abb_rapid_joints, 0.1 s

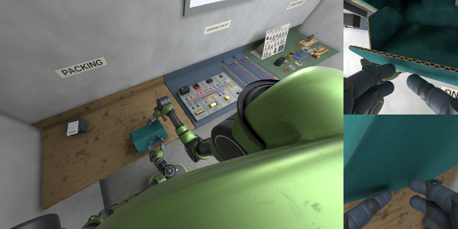R joints -4 5 95 9 -88 -104, 505 -71 120, -6 73 -68, -36 61 70, 19, tips 0 -19 145, 12 17 146, -12 17 146. L joints -81 -17 97 -79 -97 8, 354 -56 170, 91 -38 -15, 37 92 -7, 13, tips 0 16 146, 12 -14 146, -12 -14 147. Torso joints 781. Base. Camera 91 -32 919, 44 -24 -87, -48 -88 0
T_ROB_R: MoveAbsJ [-4.0,4.8,94.6,8.9,-87.8,-103.5], vmax, fine, tool0;
T_ROB_R: g_MoveTo 19.3;
T_ROB_R: Set_thumb [0.0,-19.2,145.5];
T_ROB_R: Set_index [11.5,17.4,146.4];
T_ROB_R: Set_middle [-11.5,17.2,146.4];
T_ROB_L: MoveAbsJ [-80.7,-16.5,97.0,-79.4,-96.8,8.3], vmax, fine, tool0;
T_ROB_L: g_MoveTo 13.1;
T_ROB_L: Set_thumb [0.0,15.7,145.6];
T_ROB_L: Set_index [11.5,-14.5,146.3];
T_ROB_L: Set_middle [-11.5,-14.4,146.6];
Set_torso [780.7];
Set_base [0.0,0.0,0.0];

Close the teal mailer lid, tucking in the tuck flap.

T_ROB_R: MoveAbsJ [-4.0,4.8,94.5,8.9,-87.9,-103.5], vmax, fine, tool0;
T_ROB_R: g_MoveTo 23.6;
T_ROB_R: Set_thumb [0.0,-23.6,146.6];
T_ROB_R: Set_index [11.5,17.7,146.5];
T_ROB_R: Set_middle [-11.5,17.6,146.5];
T_ROB_L: MoveAbsJ [-80.5,-16.3,96.3,-79.4,-96.5,8.7], vmax, fine, tool0;
T_ROB_L: g_MoveTo 13.4;
T_ROB_L: Set_thumb [0.0,16.0,145.6];
T_ROB_L: Set_index [11.5,-14.8,146.4];
T_ROB_L: Set_middle [-11.5,-14.8,146.7];
